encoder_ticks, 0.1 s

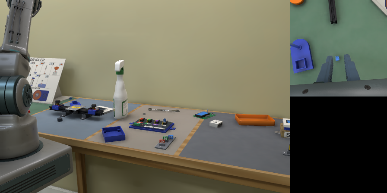R joints -35 36 28 109 -51 11 -146, 369 513 62, 19 48 -85, 93 -38 0, 22. Torso joints 408. Base. Camera -357 -737 382, 81 53 -23, 55 -84 -1
1648,2459,2365,3287,1472,2174,383,22,408,0,0,2048

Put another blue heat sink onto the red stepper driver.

1601,2482,2317,3273,1450,2146,410,22,408,0,0,2048
